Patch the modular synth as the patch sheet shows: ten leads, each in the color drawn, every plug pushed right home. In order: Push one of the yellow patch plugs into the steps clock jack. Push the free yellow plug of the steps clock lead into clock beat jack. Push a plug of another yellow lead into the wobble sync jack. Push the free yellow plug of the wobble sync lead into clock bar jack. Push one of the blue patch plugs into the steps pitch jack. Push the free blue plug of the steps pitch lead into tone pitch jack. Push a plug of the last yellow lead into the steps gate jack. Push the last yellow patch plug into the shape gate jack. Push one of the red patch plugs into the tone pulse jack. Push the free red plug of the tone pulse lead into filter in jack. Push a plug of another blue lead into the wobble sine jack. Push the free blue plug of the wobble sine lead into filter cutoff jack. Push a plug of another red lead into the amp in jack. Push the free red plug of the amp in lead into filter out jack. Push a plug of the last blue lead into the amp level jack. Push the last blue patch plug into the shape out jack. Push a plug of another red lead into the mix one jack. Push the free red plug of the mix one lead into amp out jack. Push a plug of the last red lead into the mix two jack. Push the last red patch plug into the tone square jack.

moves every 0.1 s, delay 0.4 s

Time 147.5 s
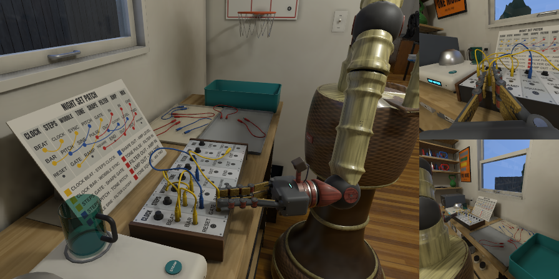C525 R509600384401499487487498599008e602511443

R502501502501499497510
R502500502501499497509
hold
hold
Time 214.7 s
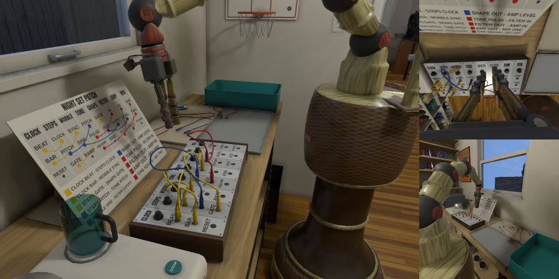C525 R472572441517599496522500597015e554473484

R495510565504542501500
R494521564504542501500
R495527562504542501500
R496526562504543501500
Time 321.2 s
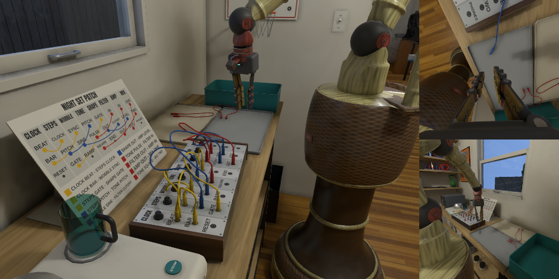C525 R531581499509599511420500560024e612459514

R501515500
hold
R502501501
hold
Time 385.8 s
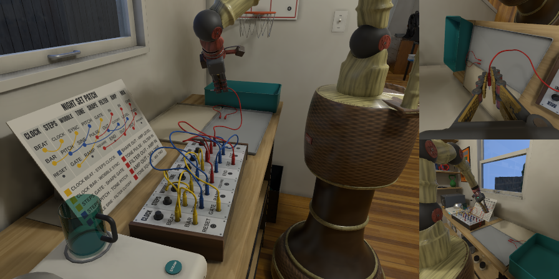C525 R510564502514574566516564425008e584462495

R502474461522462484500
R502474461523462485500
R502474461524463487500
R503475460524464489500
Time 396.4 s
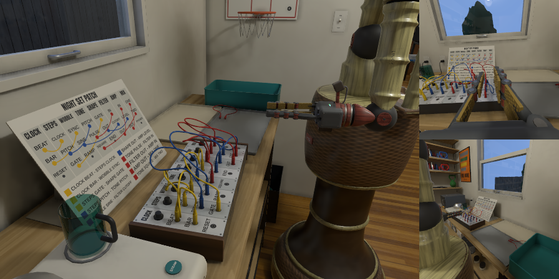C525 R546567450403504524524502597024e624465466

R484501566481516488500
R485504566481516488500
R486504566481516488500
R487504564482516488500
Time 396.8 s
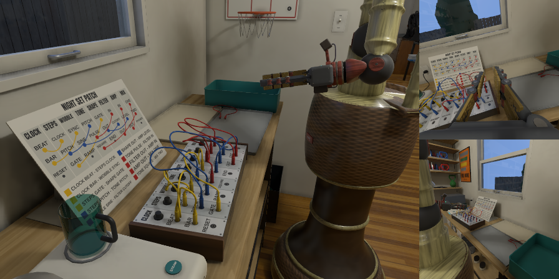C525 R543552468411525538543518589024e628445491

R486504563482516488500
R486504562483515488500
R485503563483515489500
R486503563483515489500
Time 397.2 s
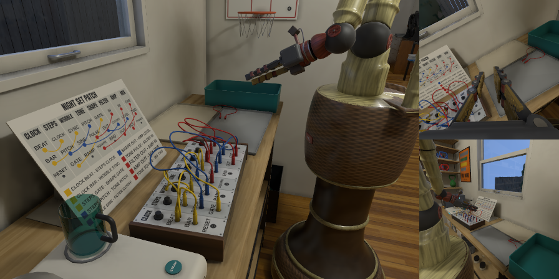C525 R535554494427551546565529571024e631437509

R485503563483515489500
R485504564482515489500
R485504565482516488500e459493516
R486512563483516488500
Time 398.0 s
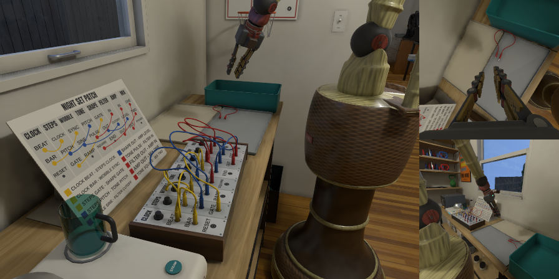C525 R522559544471590531595524521024e620426522

R502562502490509494500
R503553498494505497500
R503542497498503499500
R502527498500501500500
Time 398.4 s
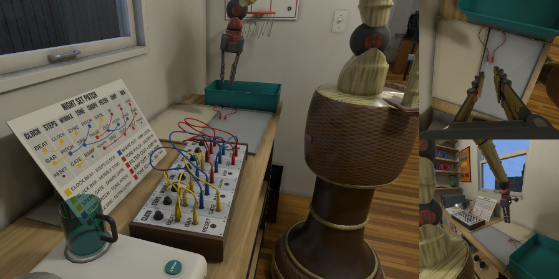C525 R517574562492599511600508496024e596433534

R502516498
R501506499
hold
hold
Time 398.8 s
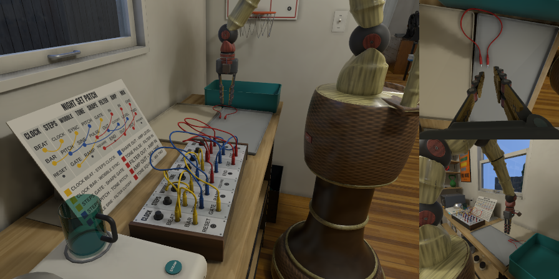C525 R517597563500600500599500486024e580446542

hold
hold
hold
R501498498
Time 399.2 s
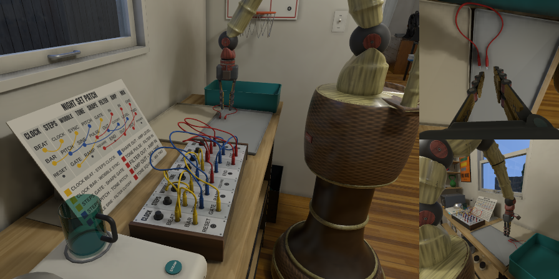C525 R517602563500600501599500486024e578449543

R501498497
hold
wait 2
R502503505500500500496
R502509511
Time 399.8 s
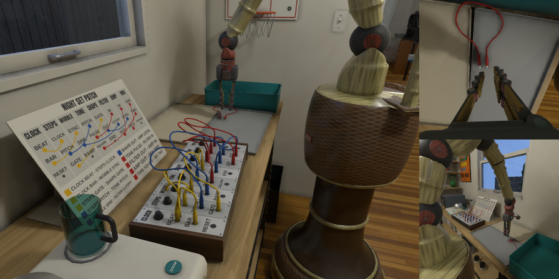C525 R517602562500600501599500486024e578448543

R503518519499502500500
R503525523
R503526519500502501500
R502522511
R502514503
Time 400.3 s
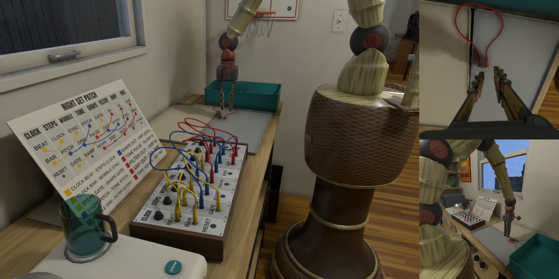C525 R517604565500600500599500486024e576451546

R501507499
R501502499
R501501499500500500500
hold
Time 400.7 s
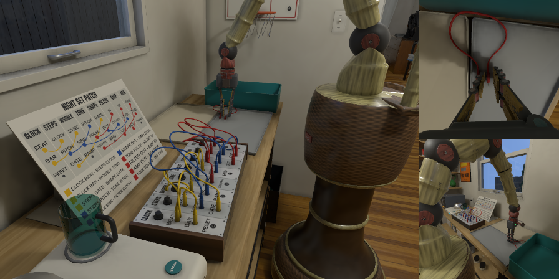C525 R518614572500600499599500483020e572457551

hold
R501501499500500500480
hold
hold
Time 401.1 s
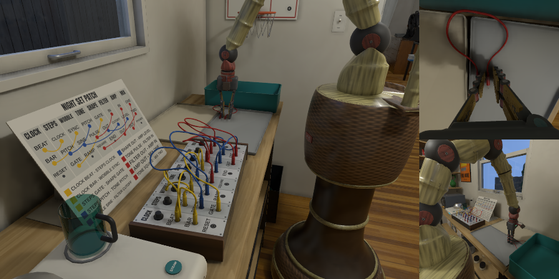C525 R518616572500600500599500484020e571459551

hold
hold
hold
hold
hold
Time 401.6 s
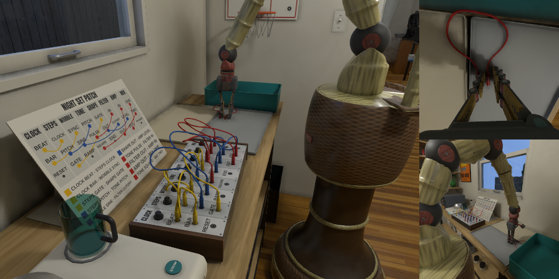C525 R518616572500600500599500484020e571459551

hold
hold
hold
hold
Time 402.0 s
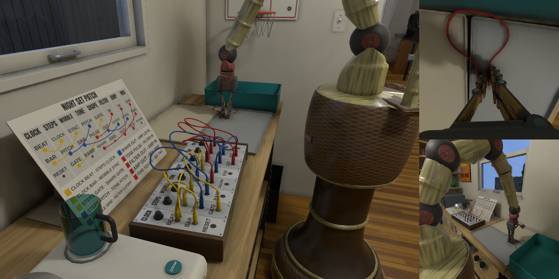C525 R518616572500600500599500484009e571459551

R502491499
R502479499
R501458499
R501442499
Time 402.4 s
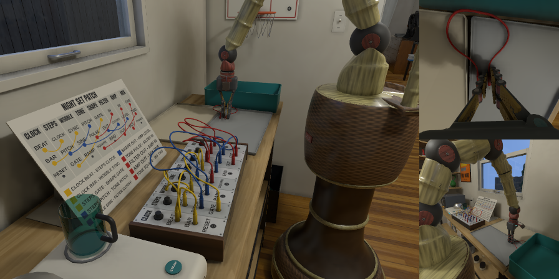C525 R518616572500600500599500484008e571459551

R502433499501499500500
R502432499502497500500
R501432498503495500500
R500431498503493501500
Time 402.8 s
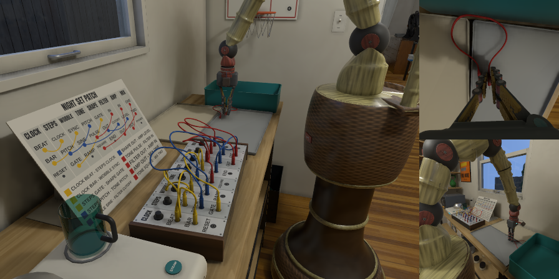C525 R518605572500600500599500484008e578449548

R502432498504491501500
R503432498505490501500
R503431498506489501500
R503431497507488501500
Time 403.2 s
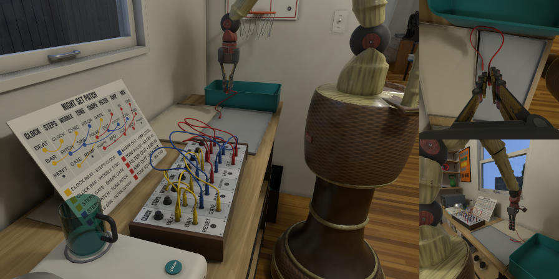C525 R518582572498600503599502487008e589439543

R504431497508485502500
R504432496509484502500
R508434494509483502500
R511438491509483502500
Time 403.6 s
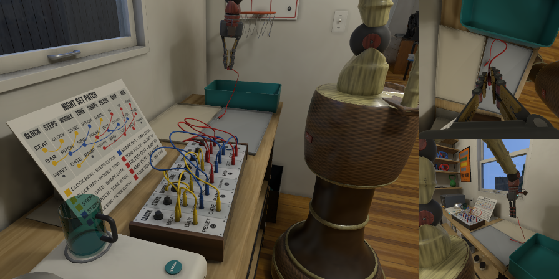C525 R519551571495599510600505503008e609426533

R516447487509483503500
R521458483509483503500
R526472479509483503500
R529484476509483502500
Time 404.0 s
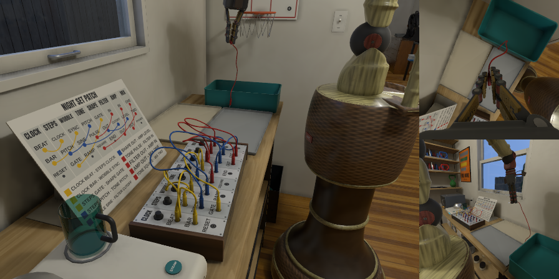C525 R521524569487597520596507527008e627420526

R532493473508484502500
R534497471507486502500
R533499473505489501500
R531499475504491501500
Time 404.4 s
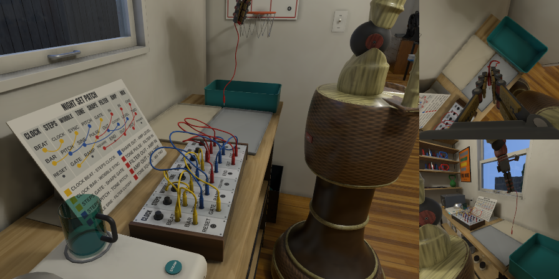C525 R530509562477593529586506550008e648418520

R527499478503492501500
R525499480503492501500
R523499482503494500500
R520499484502496500500
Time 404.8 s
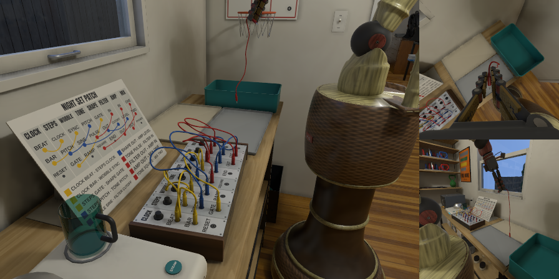C525 R542508552469589533576503565008e664421519

R514499490
R508499495
R504499498
hold
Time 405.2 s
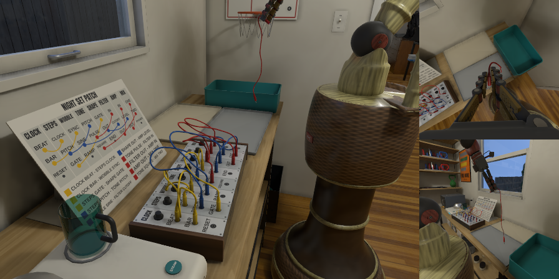C525 R554508542463586534568500573008e682426523

hold
hold
hold
hold
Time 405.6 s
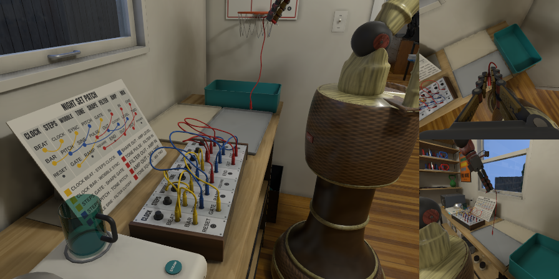C525 R557508540463586534568500574008e684426524

R501499503
hold
hold
hold
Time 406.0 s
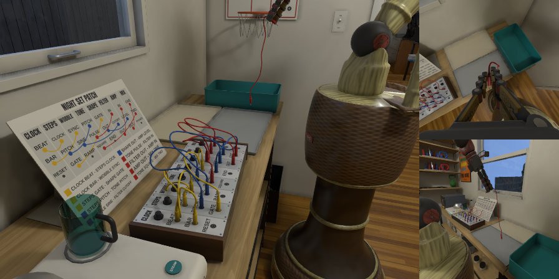C525 R557508540463587534568500574008e684426524

hold
hold
hold
hold
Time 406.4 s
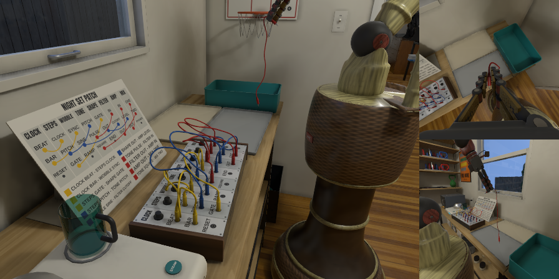C525 R557508540463587534568500574008e684426524

hold
hold
hold
hold
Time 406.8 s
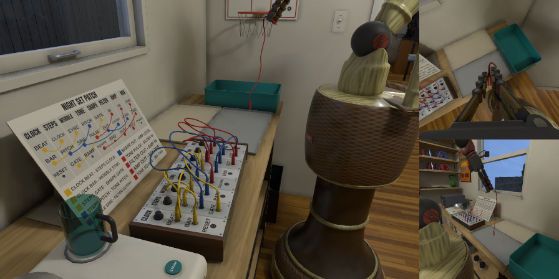C525 R557508540463587534568500574008e684426524

hold
hold
hold
hold
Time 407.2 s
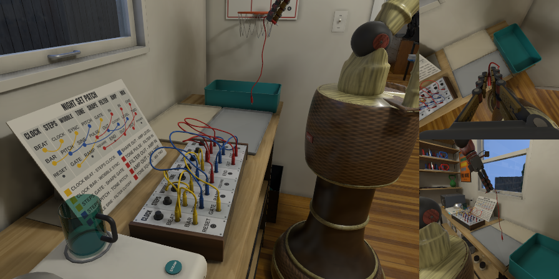C525 R557508540463587534568500574008e684426524

hold
hold
hold
hold
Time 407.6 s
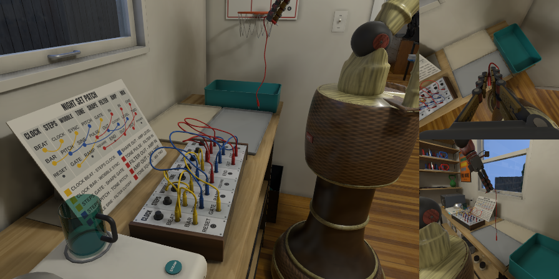C525 R557508540463587534568500574008e684426524

hold
hold
hold
hold
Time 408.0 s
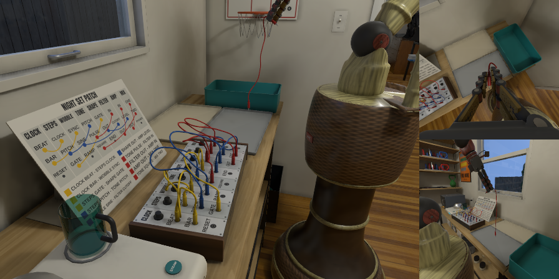C525 R557508540463587534568500574008e684426524

hold
hold
hold
hold
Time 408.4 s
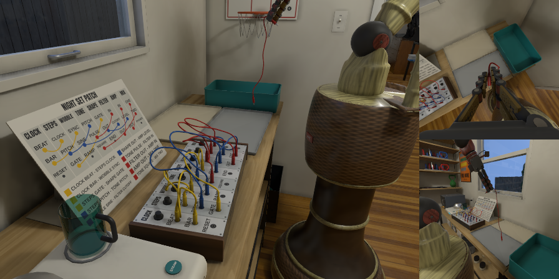C525 R557508540463587534568500574008e684426524

hold
hold
hold
hold
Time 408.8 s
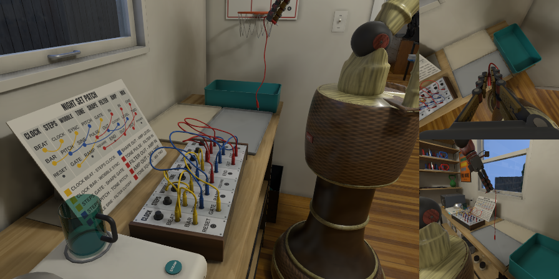C525 R557508540463587534568500574008e684426524

hold
hold
hold
hold
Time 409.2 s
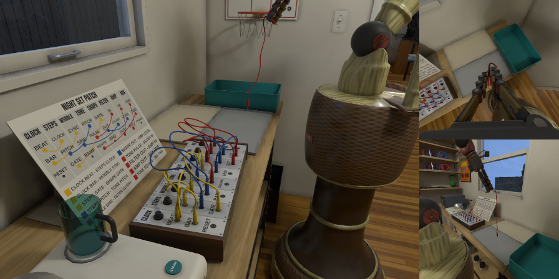C525 R557508540463587534568500574008e684426524

hold
hold
hold
hold
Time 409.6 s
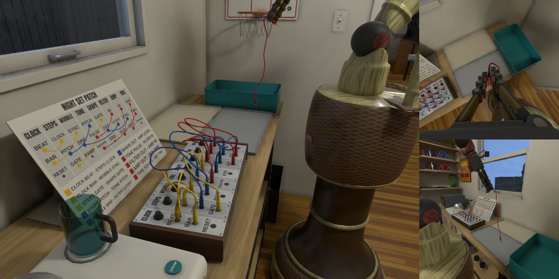C525 R557508540463587534568500574008e684426524

hold
hold
hold
hold
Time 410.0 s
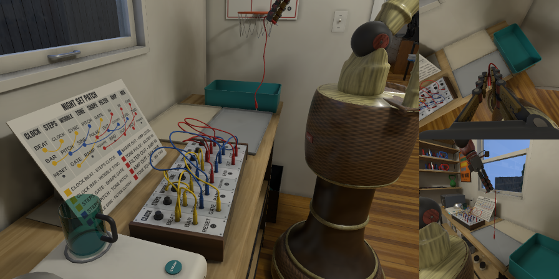C525 R557508540463587534568500574008e684426524

hold
hold
hold
hold
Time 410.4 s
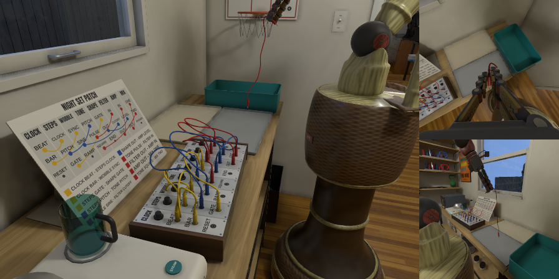C525 R557508540463587534568500574008e684426524

hold
hold
hold
hold
